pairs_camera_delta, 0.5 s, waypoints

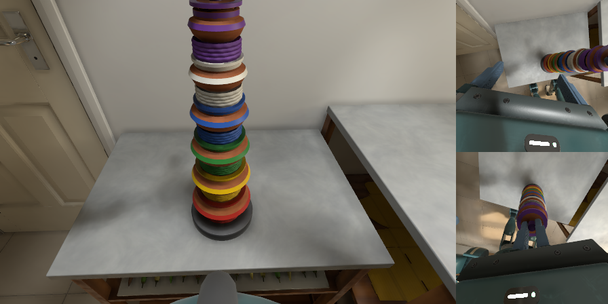R -15 -191 254, -2 72 69, 85 -35 39, 15. L -205 -194 241, 15 41 90, 94 23 -26, 110. Base. Camera 492, 0 -74 -67

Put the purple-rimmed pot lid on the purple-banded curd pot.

R: position x=+0 y=+3 z=+2 grip=+21 | L: position x=+0 y=+0 z=-1 | base forward=+1 left=+0 turn_left=+0.0
